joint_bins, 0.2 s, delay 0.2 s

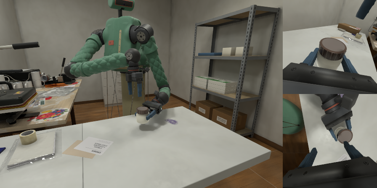R joints 59 -11 -81 90 -125 99 121, 538 404 917, 6 7 -100, 47 88 9, 88. L joints -23 13 24 118 -111 37 -50, 577 470 806, 94 -22 -24, -23 -97 0, 70. Torso joints 750. Camera 1238 802 1134, -86 -44 -26, -45 89 -2

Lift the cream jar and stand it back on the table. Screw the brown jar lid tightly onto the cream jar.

126 139 127 154 116 124 138 203 128 128 127 121 136 125 117 130 128
